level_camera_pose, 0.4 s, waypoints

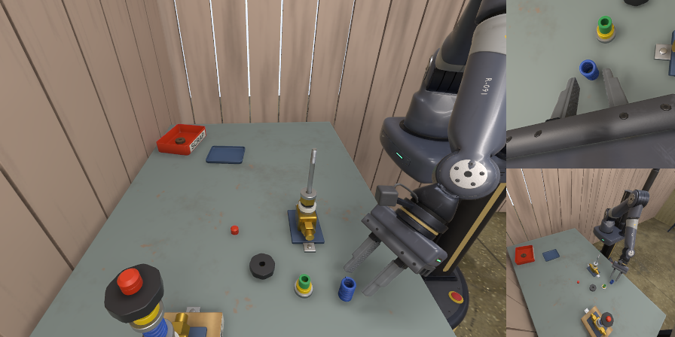R 173 401 252, -59 77 -23, -37 0 93, 36. Base. Camera 444, -1 56 83, 100 3 0
R543600313441577477463500593036 B500500500

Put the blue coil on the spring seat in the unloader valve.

R538605311440577478465500594036
